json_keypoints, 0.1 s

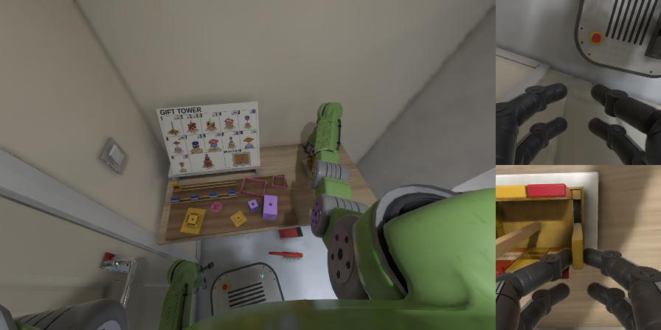R 576 -485 937, -3 -1 -100, 12 99 -1, 4, tips 18 -10 147, 18 10 147, -18 16 146, -18 -17 146. L 196 190 678, 0 0 -100, -98 -20 0, 21, tips 18 18 146, 18 -18 147, -18 -18 147, -18 18 147. Base. Head -14 53. Camera 104 -19 1603, 58 -14 -80, -24 -97 0
{"right": {"points": [578.9, -483.5, 1056.8, 574.4, -496.9, 937.0, 577.2, -472.6, 936.7], "thumb": [18.4, -10.1, 146.8], "index": [18.4, 10.3, 147.2], "middle": [-18.4, 16.0, 146.3], "ring": [-18.4, -16.6, 146.2]}, "left": {"points": [195.8, 189.6, 798.1, 176.1, 186.0, 678.1, 215.8, 194.0, 678.2], "thumb": [18.4, 18.4, 146.4], "index": [18.4, -18.1, 146.8], "middle": [-18.4, -18.1, 146.8], "ring": [-18.4, 18.0, 146.6]}, "base": [0.0, 0.0, 0.000], "head": [-0.242, 0.930]}

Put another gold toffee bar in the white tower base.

{"right": {"points": [579.0, -483.6, 1057.0, 573.6, -504.8, 937.3, 578.2, -464.9, 936.8], "thumb": [18.4, -22.1, 145.3], "index": [18.4, 18.3, 146.7], "middle": [-18.4, 16.0, 146.4], "ring": [-18.4, -16.6, 146.3]}, "left": {"points": [195.8, 189.7, 798.1, 176.0, 186.0, 678.1, 216.0, 194.1, 678.1], "thumb": [18.4, 18.3, 146.4], "index": [18.4, -17.7, 146.9], "middle": [-18.4, -17.7, 146.9], "ring": [-18.4, 17.7, 146.9]}, "base": [0.0, 0.1, 0.000]}
